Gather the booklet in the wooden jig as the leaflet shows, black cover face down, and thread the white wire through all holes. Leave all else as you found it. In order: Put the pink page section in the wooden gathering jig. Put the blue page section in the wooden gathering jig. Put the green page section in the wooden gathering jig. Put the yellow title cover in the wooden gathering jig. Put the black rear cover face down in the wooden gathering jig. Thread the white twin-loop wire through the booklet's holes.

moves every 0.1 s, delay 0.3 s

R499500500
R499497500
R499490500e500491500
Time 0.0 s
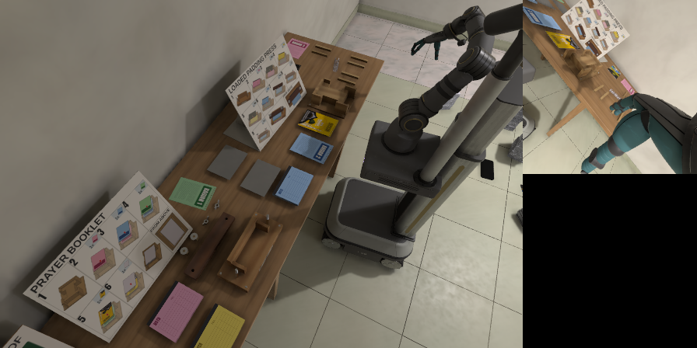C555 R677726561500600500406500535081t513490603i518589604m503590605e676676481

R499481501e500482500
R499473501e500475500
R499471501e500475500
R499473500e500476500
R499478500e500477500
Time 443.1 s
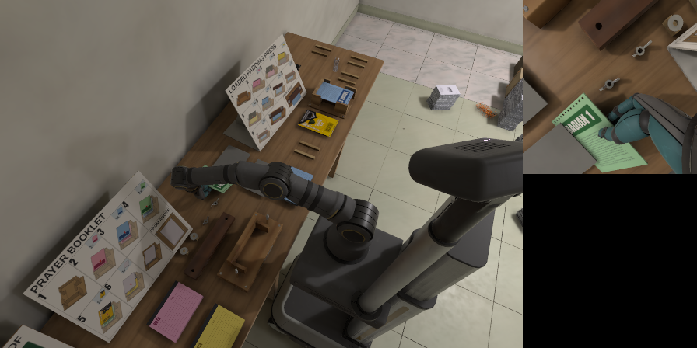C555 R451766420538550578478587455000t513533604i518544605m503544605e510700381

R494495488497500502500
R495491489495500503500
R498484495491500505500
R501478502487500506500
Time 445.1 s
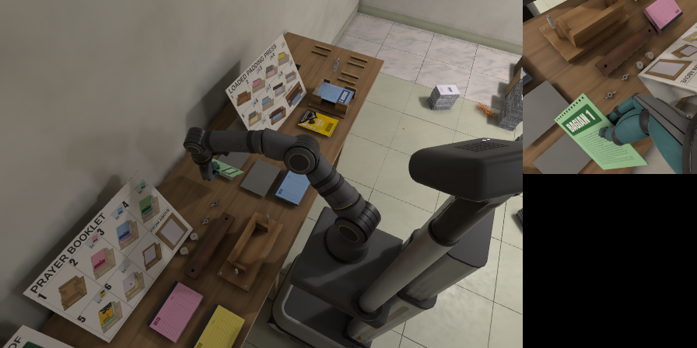C555 R461739419530572563468570436000t513534604i517544605m504544605e529675388

R559495537499500498500
R554498546
R548500550
R546501553500501499500
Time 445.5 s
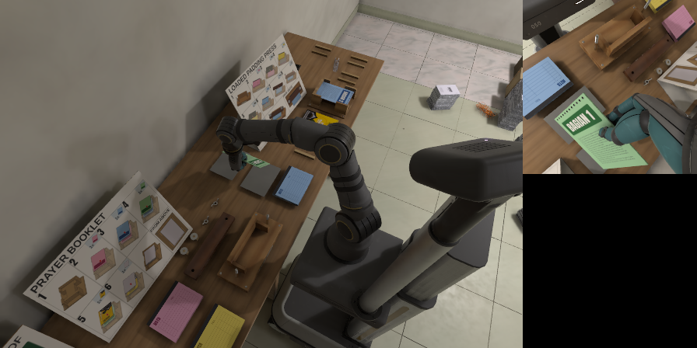C555 R488734426530571563468570436000t513534604i517544605m504544605e547662384

R545500554
R545500554
R544500554
R544501554501500499500
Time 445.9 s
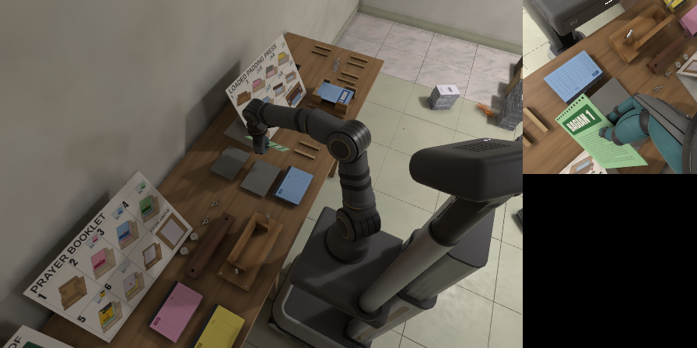C555 R504734442531572562469570435000t513534604i517544605m504544605e554661385

R545501554
R545500553
R542500550
R528500534
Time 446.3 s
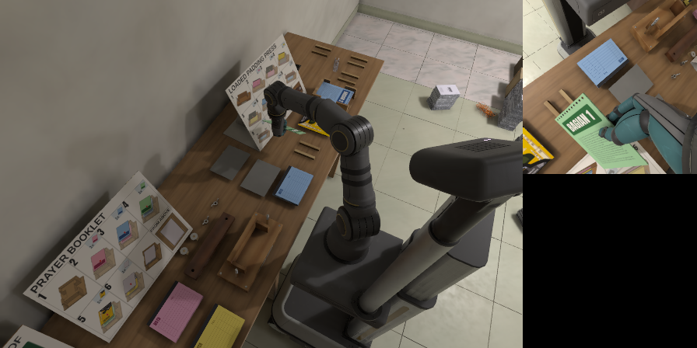C555 R521734462532572562469570435000t513534604i517544605m504544605e558664393

R513500516
hold
R499499499500500499500
hold
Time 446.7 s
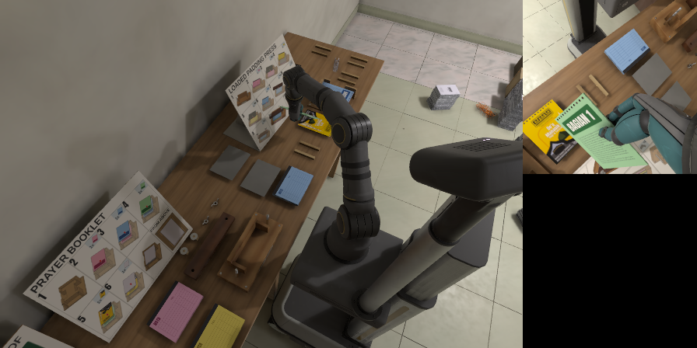C555 R538734483533571562470570436000t513534604i517544605m504544605e560670402

hold
B500499500
B499494500
B496483500
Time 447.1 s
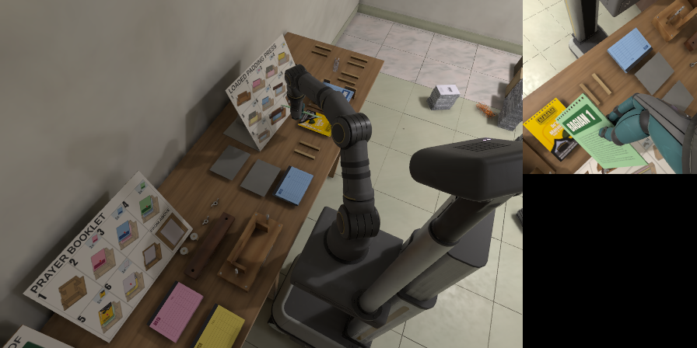C555 R539734484533571562470570436000t513534604i517544605m504544605e560671403

B493470500
B490459501
B488450501
B487442501
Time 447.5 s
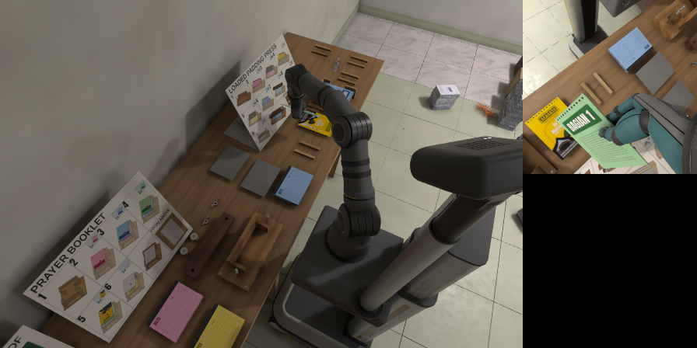C555 R540734486533571562470571436000t513534604i517544605m504544605e562671405

B486437501
B485435501
Rt502510496m500497499 B485436501
B486440501
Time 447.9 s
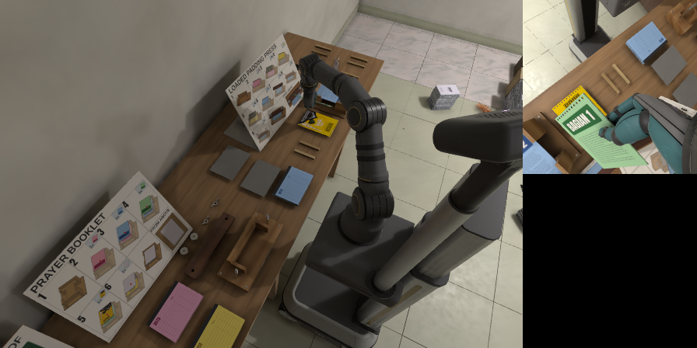C555 R552734499533571562470571436000t513534604i517544605m504544605e576671421

B488446500
B490454500
B492464501
B494476501
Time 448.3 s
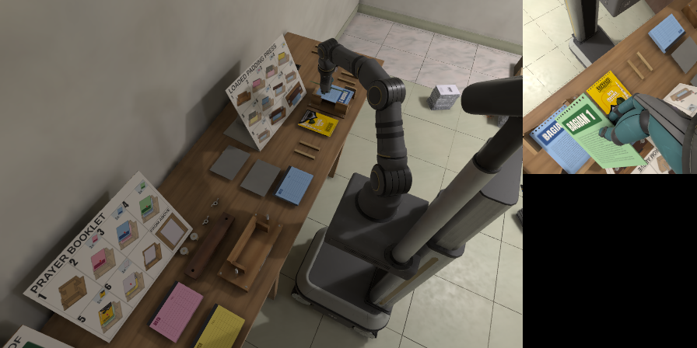C555 R572734523533571562470570435000t513534604i517544605m504545605e594671441

B497488500
hold
hold
hold
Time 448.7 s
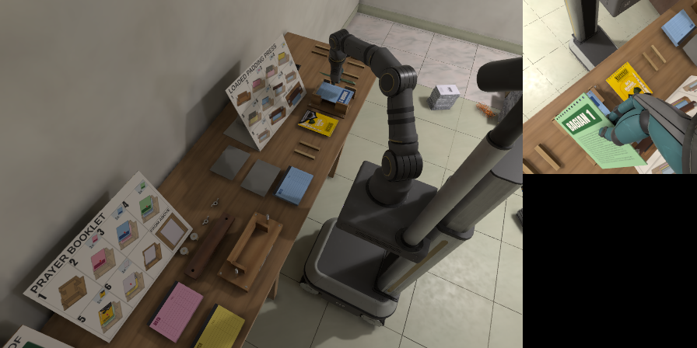C555 R581734534533571562471570435000t513534604i517544605m504545605e604671454

hold
R503508502498500503500
R505515504495499506500
R506520506494499507500
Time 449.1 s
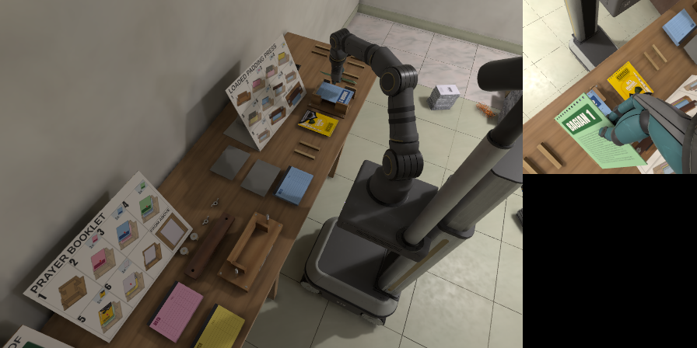C555 R582734535533571563471570435000t513534604i517544605m504545605e605671454

R505519505495499506500
R503516503
R501513502
R499510502
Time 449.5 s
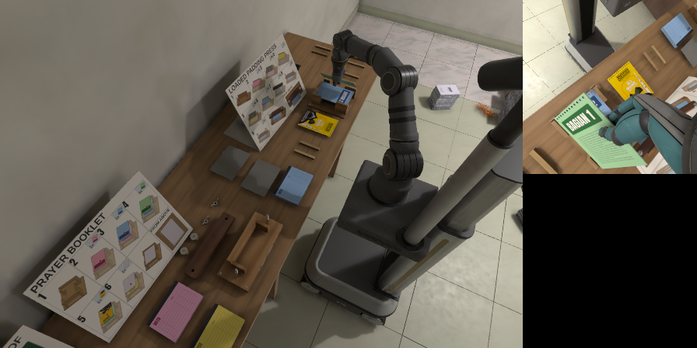C555 R584739536528576559467566432000t513534604i517544605m504545605e606673457

R498508503
R500504505
R501502505
hold
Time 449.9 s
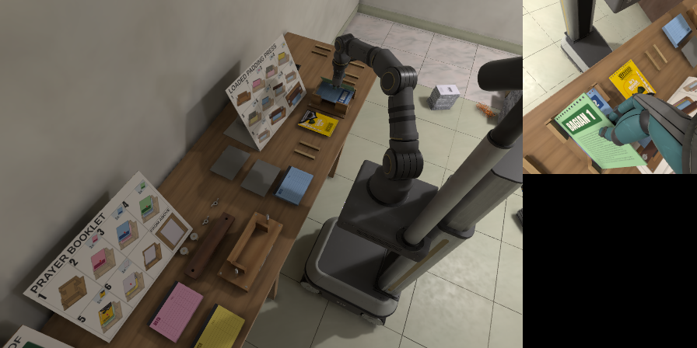C555 R584744537526578557466563430000t513534604i517544605m504545605e607675459

R501500502
R500500501t501509497
hold
hold
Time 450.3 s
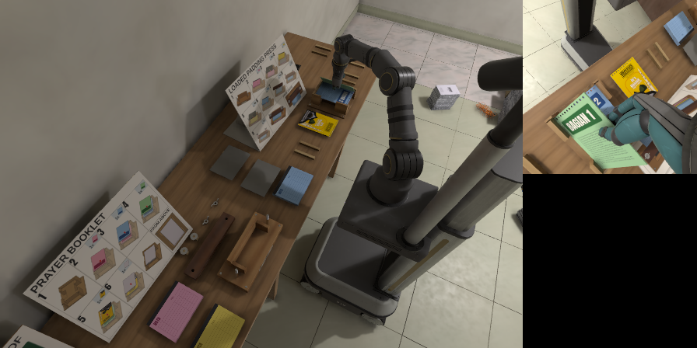C555 R585746539526578557466563430000t513534604i517544605m504545605e607677461

Rt500505499i500497499m500498500
Rt500501500i500501500m500501500
Rt500499500
Rt500499500i500502500m500502500
Rt500498500i500502500m500502500
Rt500497500i500503500m500503500
Rt500492500i500508500m500509500
hold
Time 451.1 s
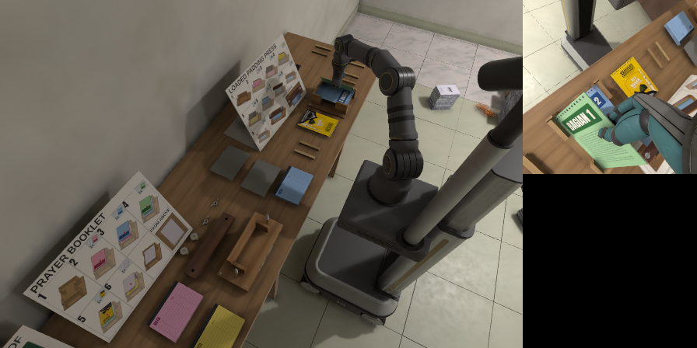C555 R585746539526578558466563430002t513532604i517546605m504546606e607677461

Rm500505500
Rt500497500
hold
hold
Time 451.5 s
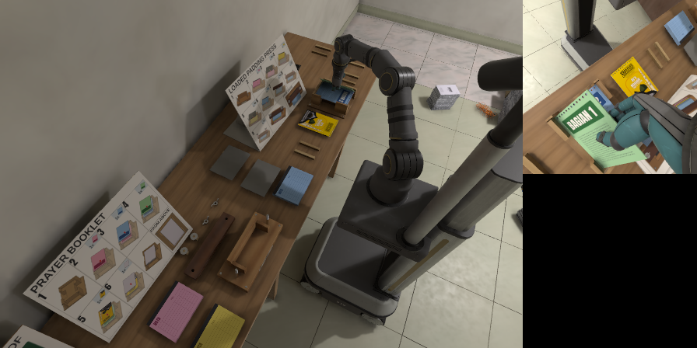C555 R585746539526578558466563430016t513526604i517554605m504554606e607677461

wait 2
R500499500
hold
R499497499499501500500
R499496499498502500500
R498494498497502501500
R499494497496503501500
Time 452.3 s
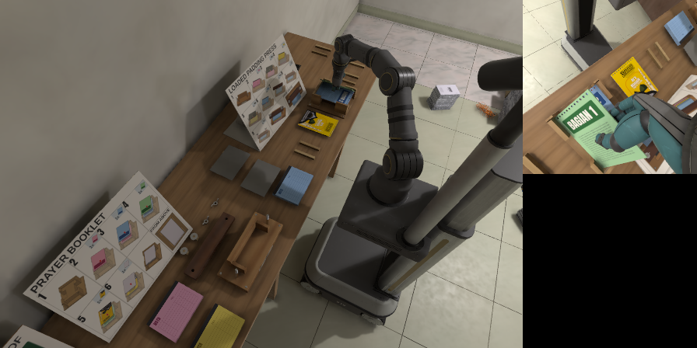C555 R585746539526578558466563430019t513524604i517555605m504555606e607677461

R498493496496502501500
R497495494
R495501492
R494509490
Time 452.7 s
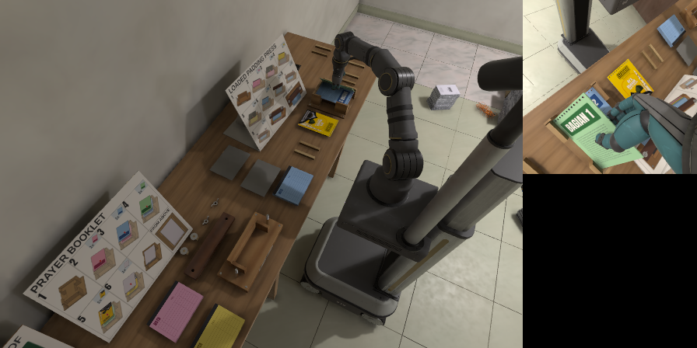C555 R584744538526580554463560429019t513524604i517555605m504555606e607678461

R494518489
R494524490
R495527491
R496525493
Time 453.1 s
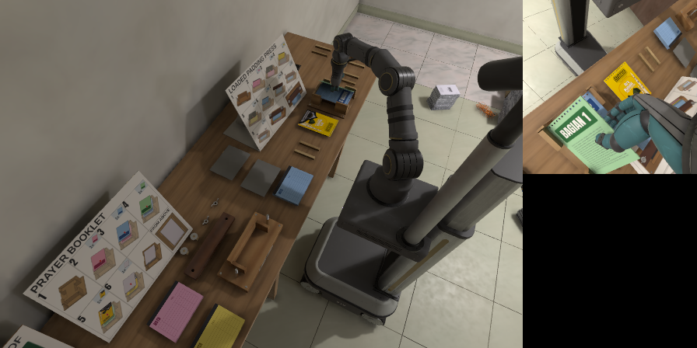C555 R583745535527581552463559428019t513524604i517555605m504555606e606677460

R497520495
R498516496
R498511496
R497507495
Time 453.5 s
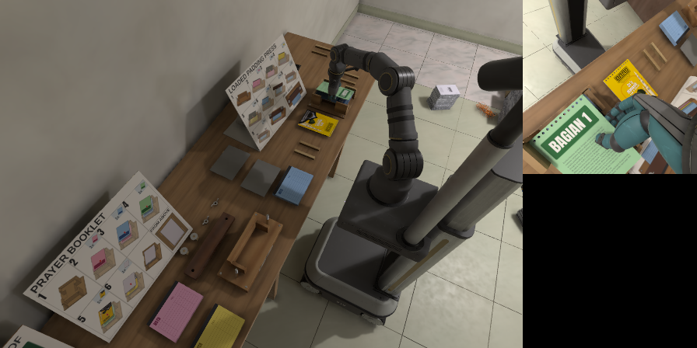C555 R581754532527581552463559428019t513524604i517555605m504555606e606677460

R496503494
R495502492
R494498490499500500500i500502500m500502500
R493491488496500502500
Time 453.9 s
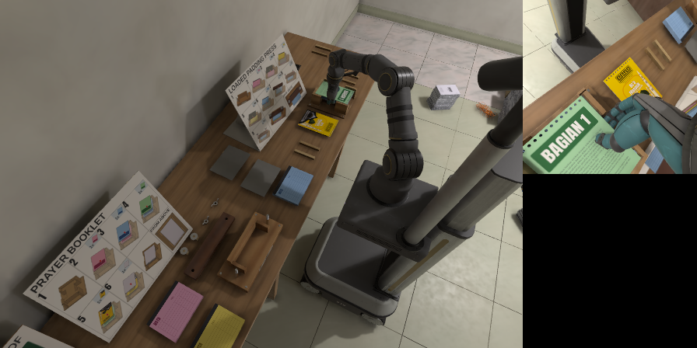C555 R580758530527581552463559428018t513524604i517554605m504554605e606677460

R493482487495501502500
R494475489
R495478492
R497486496
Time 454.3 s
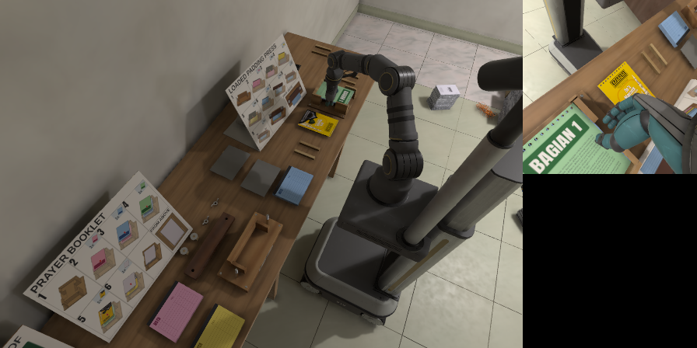C555 R578757526526583550462556427019t513524604i517555605m504556605e606675459

hold
R500499500
hold
hold
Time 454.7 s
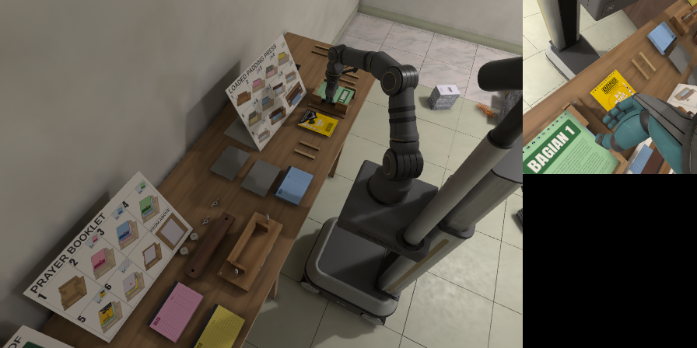C555 R577750524526584548461555426020t513524604i517555605m504556605e606672456

R499500497500518500500
R499500494500537500500
R499499492500550500500
R500499492500552500500
R500499492500552500500
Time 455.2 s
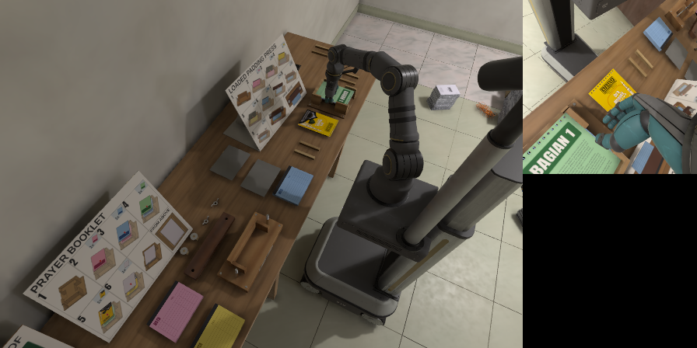C555 R577750523532584545452555431020t513524604i517555605m504556605e606672456

R500499493500552500500
R501500493500552500500
R502500493500552500500
R503500493500552500500
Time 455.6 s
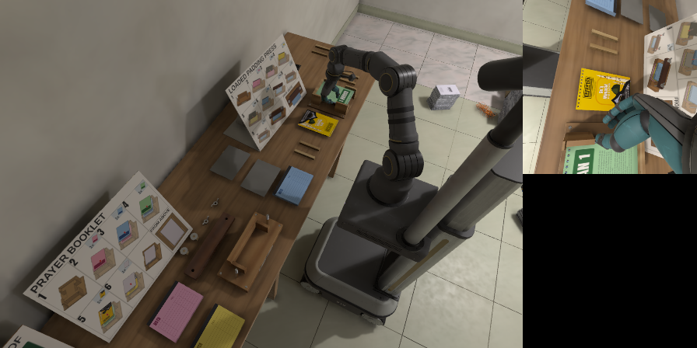C555 R577750519553584516420555476020t513524604i517555605m504556605e604671454

R503499493501552500500
R503500493500552500500
R504499492500552500500
R504500491500552500500
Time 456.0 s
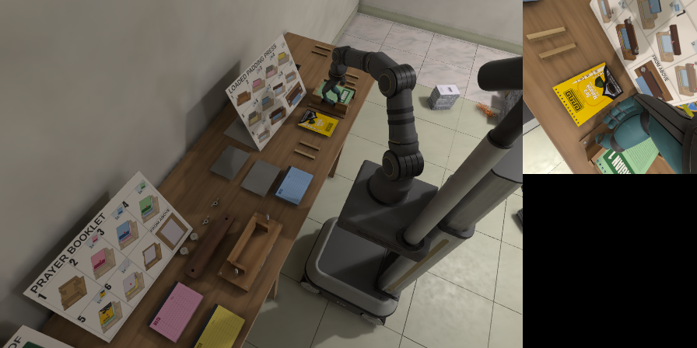C555 R578750515551584479423555531020t513524604i517555605m504556605e602669451

R504499491501552500500
R505500491500552500500
R505500490500552500500
R505500490500552500500
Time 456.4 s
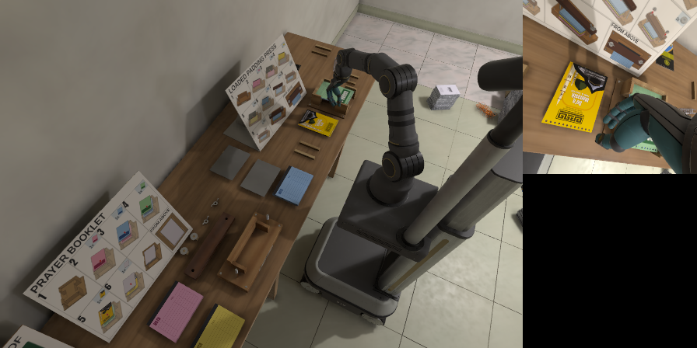C555 R579750511527584452459555573020t513524604i517555605m504556605e601666447

R505499489500551500500
R505499488500551500500
R505500487500552500500
R505500487500552500500
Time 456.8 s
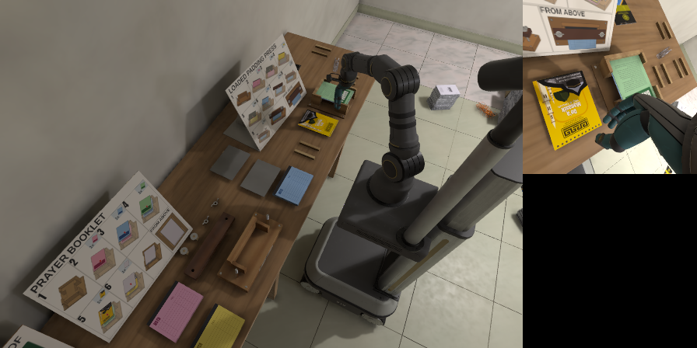C555 R580750507491584446514555583020t513524604i517555605m504556605e600663442

R504500487500552500500
R503500487500552500500
R503500486499552500500
R502500486499552500500
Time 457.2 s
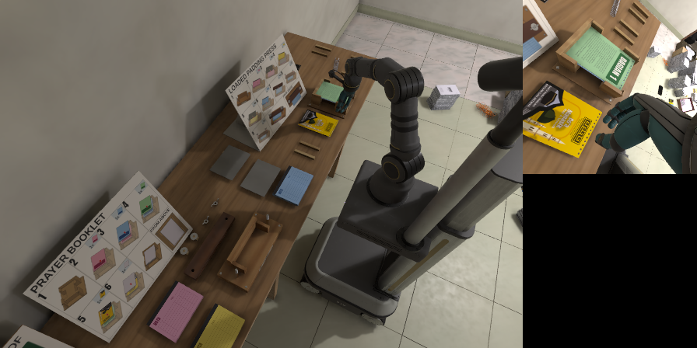C555 R581750503459584464562555557020t513524604i517555605m504556605e600660436

R502500486499552499500
R501500486500552499500
R501500487500549499500
R500500491500533500500
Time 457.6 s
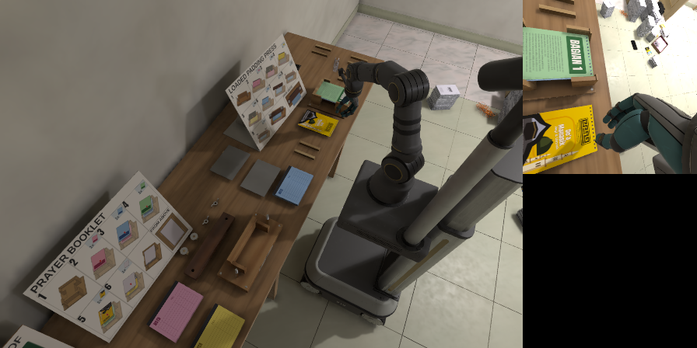C555 R582750499445584497583555505020t513524604i517555605m504556605e601658430

R500500496499516500500
hold
hold
hold
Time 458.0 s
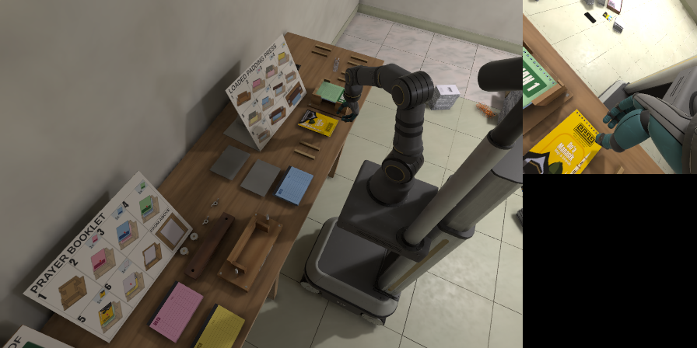C555 R582750495451584524576555464020t513524604i517555605m504556605e602656426

R496518502
R493535504e486509519
R491547505
R492545505
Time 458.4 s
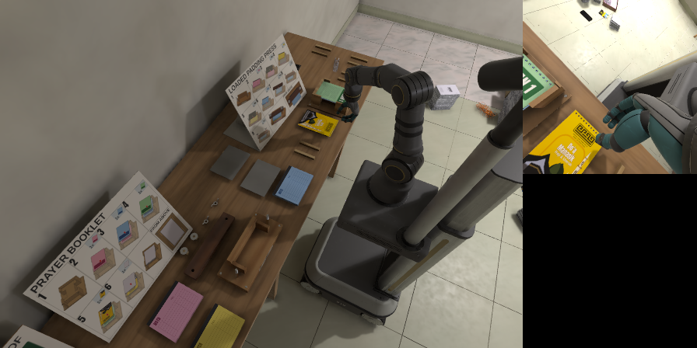C555 R582750495452584525574554461020t513524604i517555605m504556605e602656426

R494534503
R495521502m500499500
R495509503
R494504503
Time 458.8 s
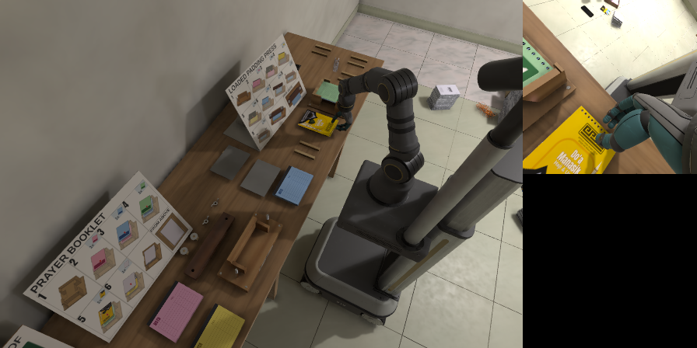C555 R579764497452584525574554460020t513524604i517555605m504556605e596661435

R494501504
R495499503
R496497503
R497495501
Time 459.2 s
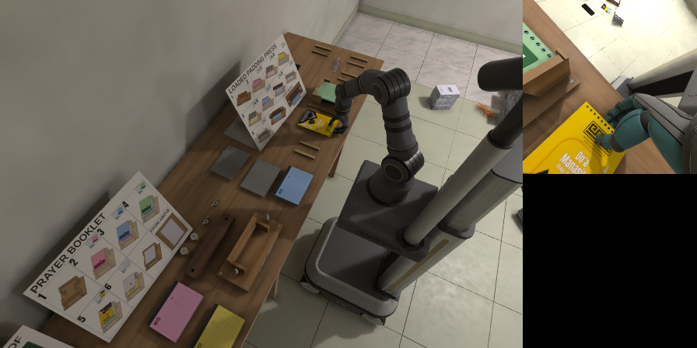C555 R577770498452584525574554461019t513523604i517555605m504555605e592663438

R496492502
R495490502
R494490504
R493493504
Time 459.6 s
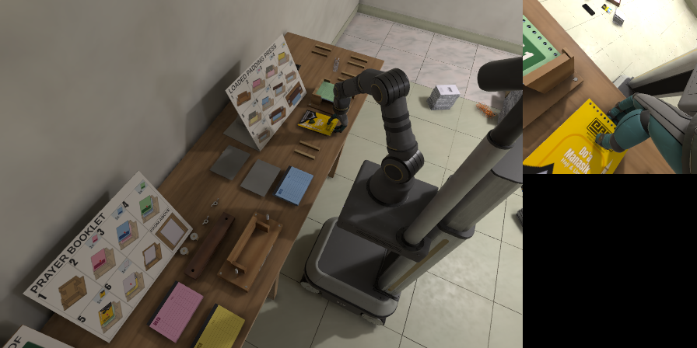C555 R576769498452584525574554461019t513523604i517555605m504555605e592663438

R493494504
R492493504
R492485505
R491476505
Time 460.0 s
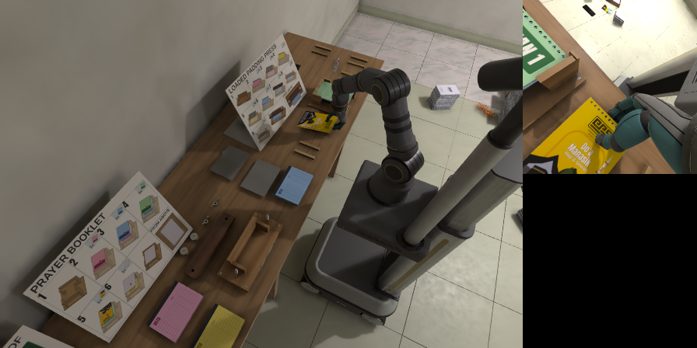C555 R573766500452584525574554461019t513523604i517555605m504555605e592663437

R487468507
R484465509
R480465512
R477468513
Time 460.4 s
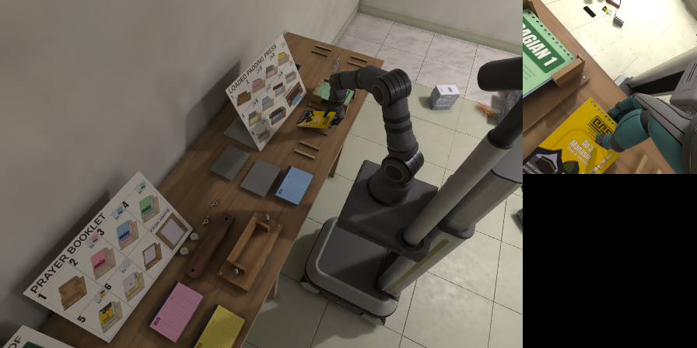C555 R570760501452584525574554461019t513523604i517555605m504555605e592662436

R476472513
R478478511
R486487507
R494495504
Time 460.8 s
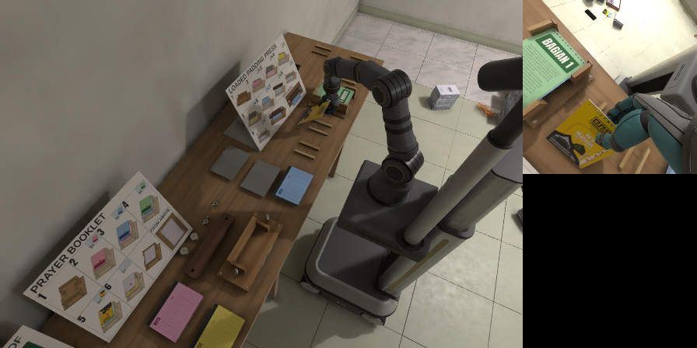C555 R563747505452584525574554461019t513523604i517555605m504555605e592662435

hold
hold
R500499500
R500500500t500503500i500498500m500497500
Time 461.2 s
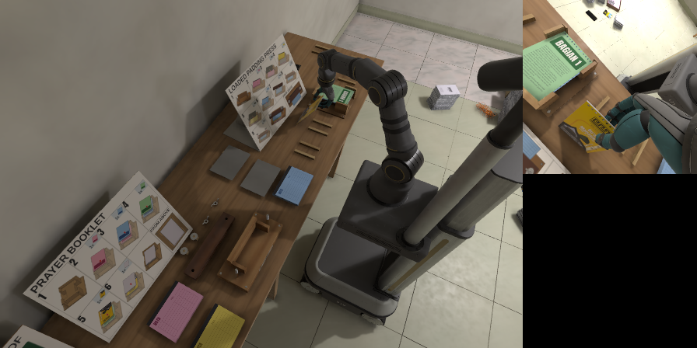C555 R558742508452584525574554461019t513523604i517555605m504555605e590663436

R500502500500499500500t500505500i500496500m500495500
R500505500t500505500m500495500
R501506500500499500500t500505500i500496500m500495500
R501506500500499500500t500504500i500496500m500495500
Rt500504500i500496500m500495500
Rt500505500i500496500m500495500
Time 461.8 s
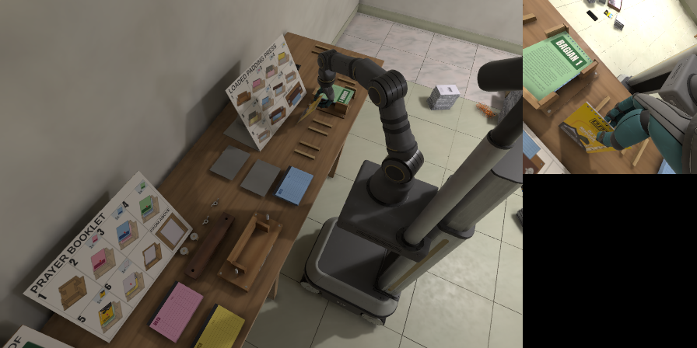C555 R558743508452584525574554461012t513527605i517552605m504551605e590664436

Rt500505500i500495500m500495500
R500496500t500505500i500495500m500499500
R501478501501500501500t500502499i500499500m500499499
R504457505t500506497i500498498m500497498
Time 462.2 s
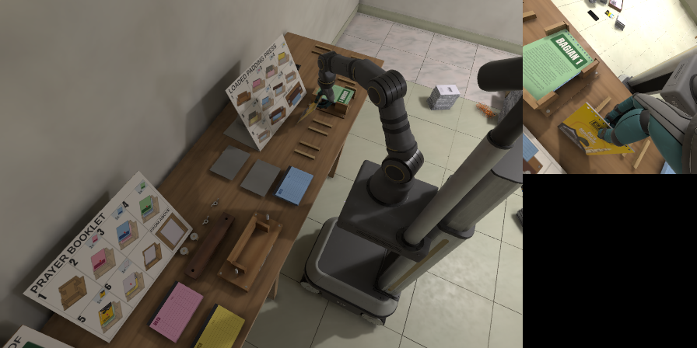C555 R558745508451584524575554462002t513532605i517548605m504545606e589664436

R514445514502500503500t501510496i500495498m500495498
R525449524503500505500t501512496i500494498m500495498
R536469534504499506500i499494498
R542489540504499506500
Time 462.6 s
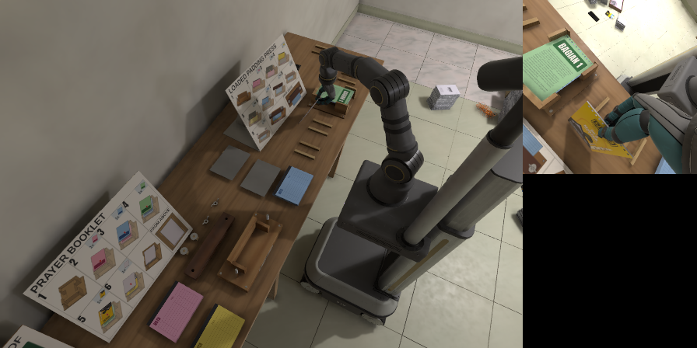C555 R559737508451583525574555462000t513533605i518546605m504544606e591662435

R544503543505500506500
R544507544505500507500i500494497
R544513544505500507500
R542517541504500506500
